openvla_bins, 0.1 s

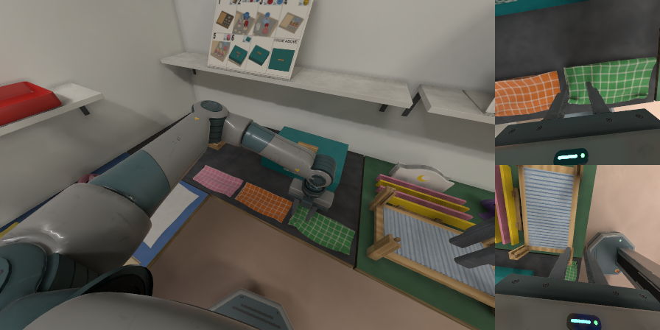R 474 190 363, -3 70 71, -50 61 -62, 36. L 207 190 638, 3 67 74, 87 35 -36, 44. Base. Head 18 45. Camera 1373, 0 -71 -71

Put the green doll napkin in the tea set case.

128 128 128 128 128 128 71 128 128 130 126 127 128 88 128 128 128 128 128
